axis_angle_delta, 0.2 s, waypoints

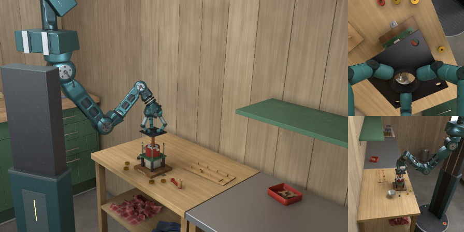R 400 -308 1073, 0 0 -100, 0 100 0, 38, tips 0 -29 136, 22 13 136, -24 14 136. Base. Camera -1236 -938 1766, 90 28 -33, 31 -95 2

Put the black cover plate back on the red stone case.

position: 0.0 0.0 -2.7; rotation: 0.18 0.75 0.64 0.1; gripper: 2.3; thumb: 0.0 0.8 -0.4; index: -1.0 -0.6 -0.6; middle: 1.3 -0.7 -0.7
base: 0.0 0.0 0.0
